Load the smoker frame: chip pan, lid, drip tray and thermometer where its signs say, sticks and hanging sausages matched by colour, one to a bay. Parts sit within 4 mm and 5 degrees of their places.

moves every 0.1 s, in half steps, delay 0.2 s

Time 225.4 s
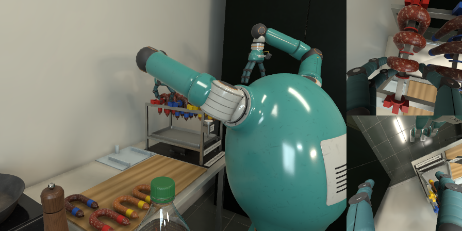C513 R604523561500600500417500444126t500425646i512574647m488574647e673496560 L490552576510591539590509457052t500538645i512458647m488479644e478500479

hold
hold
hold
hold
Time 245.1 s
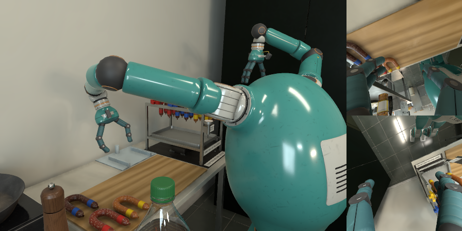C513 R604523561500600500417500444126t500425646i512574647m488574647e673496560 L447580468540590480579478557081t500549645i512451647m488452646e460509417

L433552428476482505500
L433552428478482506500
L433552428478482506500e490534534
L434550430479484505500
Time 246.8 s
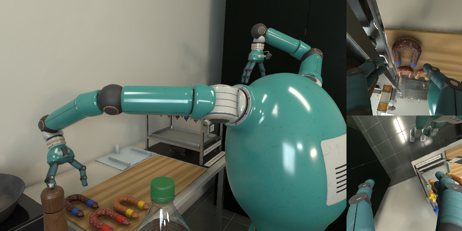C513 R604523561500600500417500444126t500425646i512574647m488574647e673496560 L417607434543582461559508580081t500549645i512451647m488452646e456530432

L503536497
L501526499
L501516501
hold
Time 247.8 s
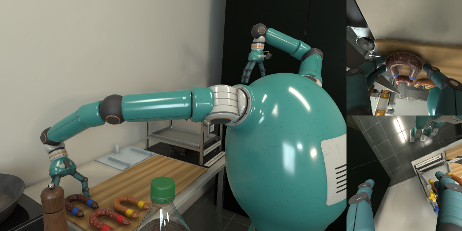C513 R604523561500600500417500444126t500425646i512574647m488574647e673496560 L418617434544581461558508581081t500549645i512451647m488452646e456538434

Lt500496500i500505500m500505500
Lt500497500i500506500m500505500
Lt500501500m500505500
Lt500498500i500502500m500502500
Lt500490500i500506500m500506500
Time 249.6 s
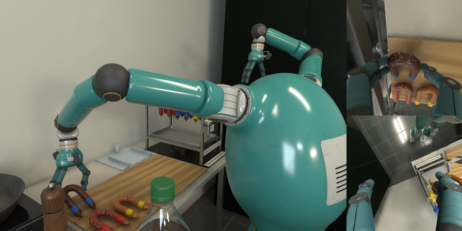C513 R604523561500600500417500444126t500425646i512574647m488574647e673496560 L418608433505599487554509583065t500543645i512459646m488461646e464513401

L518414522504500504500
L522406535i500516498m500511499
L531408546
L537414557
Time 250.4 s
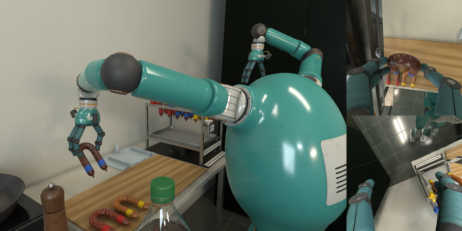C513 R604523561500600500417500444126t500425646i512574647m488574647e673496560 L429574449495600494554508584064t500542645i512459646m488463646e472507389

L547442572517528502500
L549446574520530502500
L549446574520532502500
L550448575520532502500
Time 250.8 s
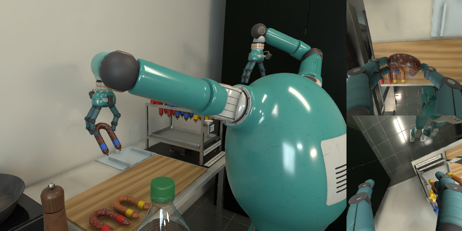C513 R604523561500600500417500444126t500425646i512574647m488574647e673496560 L440561465493600504566502575064t500542645i512459646m488463646e470506392

L550448575521532504500
L550450575521532504500
L552450573519532504500
L553452572519532504500e493486534
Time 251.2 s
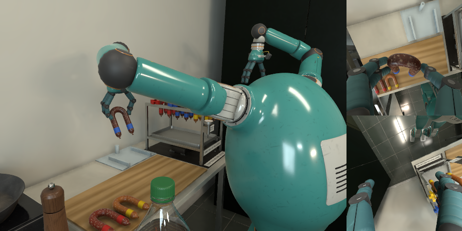C513 R604523561500600500417500444126t500425646i512574647m488574647e673496560 L451550482493597521582494556064t500542645i512459646m488463646e468505396

L553454572521532504500
L557452573521532504500
L556456572520532502500
L556460572520532502500
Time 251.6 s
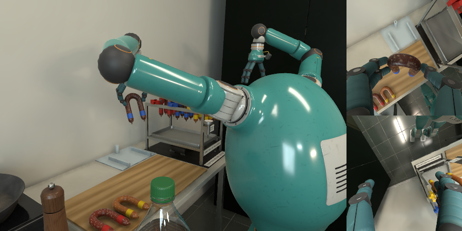C513 R604523561500600500417500444126t500425646i512574647m488574647e672496560 L462539498497593537594490533064t500542645i512459646m488463646e466502403

L557460570521532504500
L559462569521532504500
L556464569520530505500e497484544
L556468569519530504500e499482548
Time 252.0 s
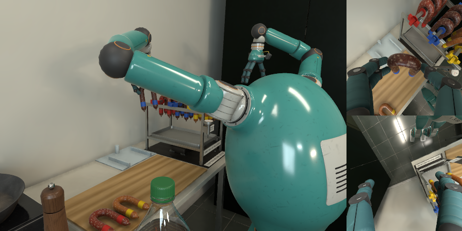C513 R604523561500600500417500444126t500425646i512574647m488574647e673496560 L475530514505586550599489508064t500542645i512459646m488463646e464500412

L557470568520532502500
L557476568521532504500
L556484566521532504500
L556490563520532505500
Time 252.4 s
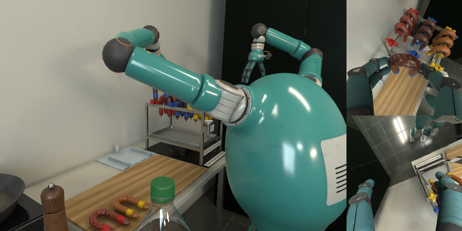C513 R604523561500600500417500444126t500425646i512574647m488574647e673496560 L488523529516579560598493483064t500542645i512459646m488463646e463497423

L553500561519530504500
L550514558519530504500e497510544
L541518547517526502500
L526516530513518501500
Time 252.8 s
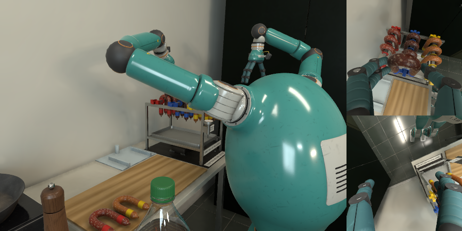C513 R604523561500600500417500444126t500425646i512574647m488574647e673496560 L500522543528570565592500460064t500542645i512459646m488463646e462498434

L513510515507510501500
hold
L503500500
hold
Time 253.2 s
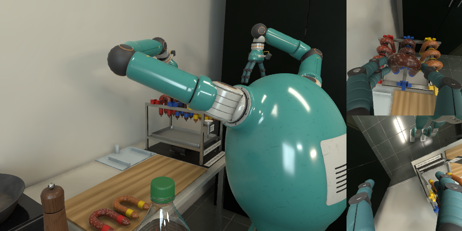C513 R604523561500600500417500444126t500425646i512574647m488574647e672496560 L505525549535566567586505450064t500542645i512459646m488463646e462500440

L500500500
hold
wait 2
L501506499499496499500
L503516497496492499500
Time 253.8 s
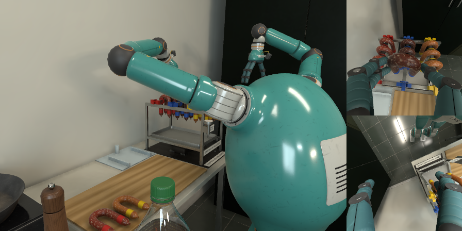C513 R604523561500600500417500444126t500425646i512574647m488574647e672496560 L505525549535566567586505450064t500542645i512459646m488463646e462500441

L501536496496492499500
L500556497497494500500
L499572499
L500578500e494518500
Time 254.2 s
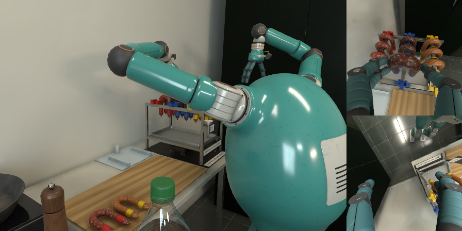C513 R604523561500600500417500444126t500425646i512574647m488574647e673496560 L506531549533567567589503454064t500542645i512459646m488463646e462501440

L500576500
L500564500
L500550500
L500534500
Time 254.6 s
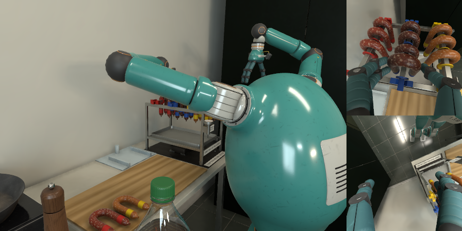C513 R604523561500600500417500444126t500425646i512574647m488574647e673496560 L506547549532567567589503455064t500542645i512459646m488463646e460505440

L500520500
L500510500
L500504500
hold
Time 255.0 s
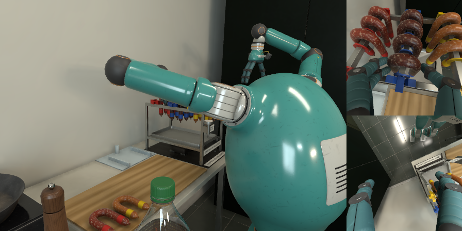C513 R604523561500600500417500444126t500425646i512574647m488574647e673496560 L506554549532567567589502455064t500542645i512459646m488463646e459508441

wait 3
Lt500491499i500508499m500505499
Lt500501500i500501500m500501500
Lt500502500i500498500m500498500
Lt500502500i500497500m500497500
Lt500502500i500496500m500496500
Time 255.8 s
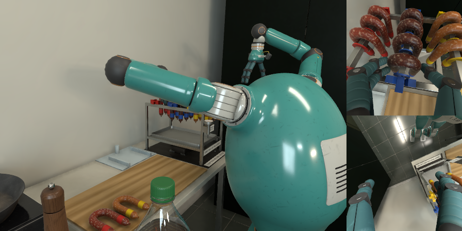C513 R604523561500600500417500444126t500425646i512574647m488574647e673496560 L506554549532567567589503454066t500543645i512459646m488462646e459508441

Lt500506500i500493500m500490500
Lm500489500
Lt500503500i500497500m500489500
Lm500492500
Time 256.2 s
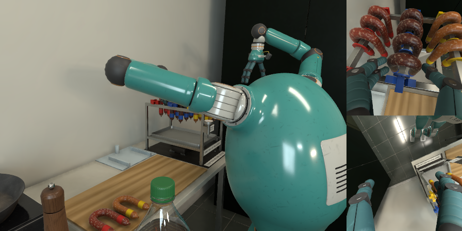C513 R604523561500600500417500444126t500425646i512574647m488574647e673496560 L506554549532567567589503454074t500547645i512454647m488458646e459508441

hold
hold
Lm500499499
hold
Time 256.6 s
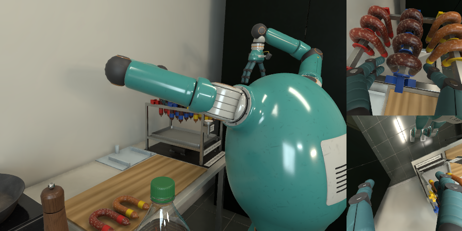C513 R604523561500600500417500444126t500425646i512574647m488574647e673496560 L506554549532567567589503454083t500550645i512451647m488449646e459508441

Lm500500499
Lm500501500
L498496496
L497488492
L491472483m500501500
L485452472m500501501
L465444461m500502500
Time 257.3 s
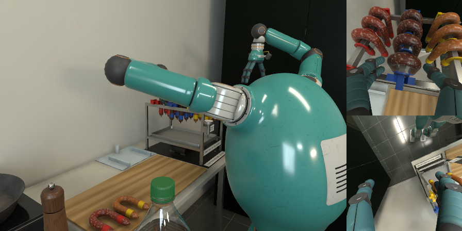C513 R604523561500600500417500444126t500425646i512574647m488574647e673496560 L505552548532567566589503454083t500550645i512451647m488449646e459508440

L442448454499500499500
L423470447m500501500
L416498437
L423518436493494499500e509504432
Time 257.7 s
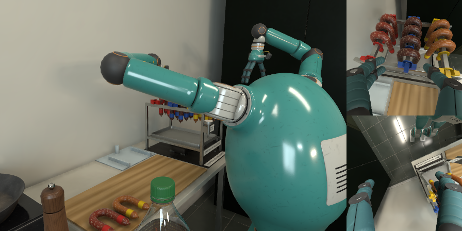C513 R604523561500600500417500444126t500425646i512574647m488574647e673496560 L496541539532567566589502455082t500550645i512451647m488451646e460506429

L443524444481484496500e510494454
L459526450472478495500e508492474
L465530450467476494500
L467530450470476494500
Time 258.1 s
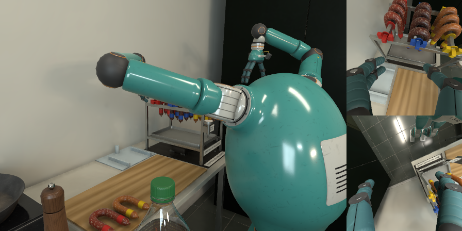C513 R604523560500600500417500444126t500425646i512574647m488574647e673496560 L481545525529573562592497462082t500550645i512451647m488451647e461507415

L467532447470476494500
L470536444469476495500
L473538444467476494500
L476540444467476494500
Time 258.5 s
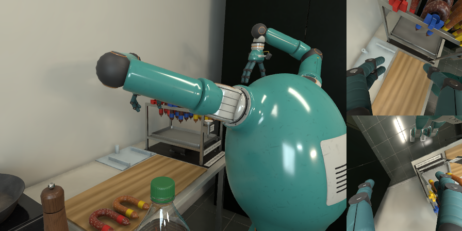C513 R604523561500600500417500444126t500425646i512574647m488574647e672496560 L474552514522584549597485481082t500550645i512451647m488451647e462506411

L476540441469476495500
L477540437470476494500
L480542437470476494500
L481544438469476495500
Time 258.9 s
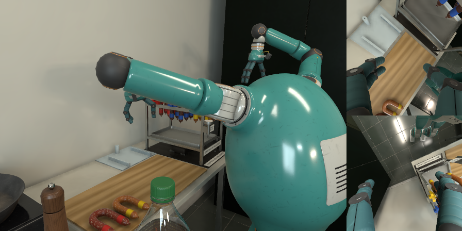C513 R604523561500600500417500444126t500425646i512574647m488574647e672496560 L468561501519593531598479503082t500550645i512451647m488451647e463507409

L483544437469478495500
L485544434470476494500
L487546432470476494500
L488546431470478494500
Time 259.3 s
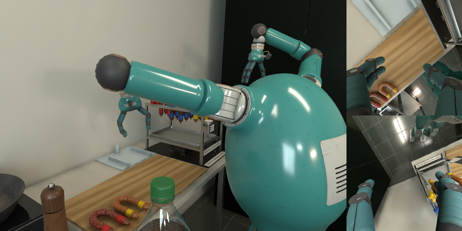C513 R604523561500600500417500444126t500425646i512574647m488574647e672496560 L464571486520597513594478525082t500550645i512451647m488451647e463508406

L488548431469476495500
L491548431469476495500
L492548429470478494500
L494548428470478494500
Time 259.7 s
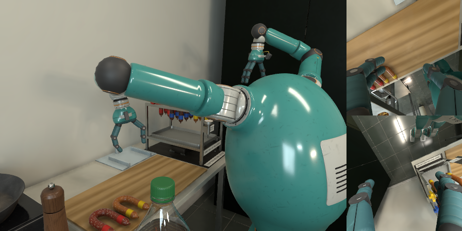C513 R604523561500600500417500444126t500425646i512574647m488574647e672496560 L462581471523597494586482547082t500550645i512451647m488451647e464509403

L495548427469476495500
L495548427469476495500
L494550428470476494500
L494550428470476494500
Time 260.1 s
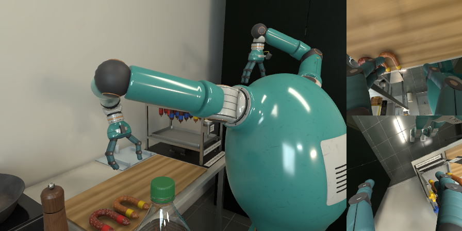C513 R604523561500600500417500444126t500425646i512574647m488574647e672496560 L461592454530592477576491565082t500550645i512451647m488451647e464511401

L495546429472478495500
L497538442476482496500e496506507
L497528459483488498500
L498514479490494499500
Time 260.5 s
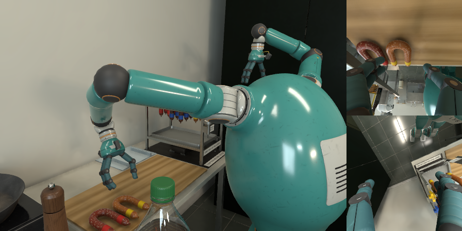C513 R604523561500600500417500444126t500425646i512574647m488574647e672496560 L460602438540584464563504578082t500550645i512451647m488451647e463514402

hold
hold
L500500500
hold
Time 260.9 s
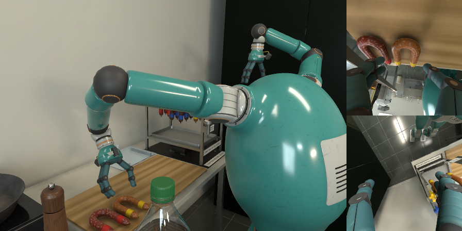C513 R604523561500600500417500444126t500425646i512574647m488574647e673496560 L460605434542581460560508580082t500550645i512451647m488451647e462515403

hold
L500508500
L501520499500498500500
L506532497500496500500
L506538497
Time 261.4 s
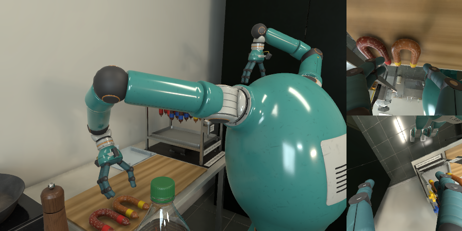C513 R604523561500600500417500444126t500425646i512574647m488574647e673496560 L460606434542581460560508580082t500550645i512451647m488451647e462515403

L504538496
L503534497
L501524499
L501514501
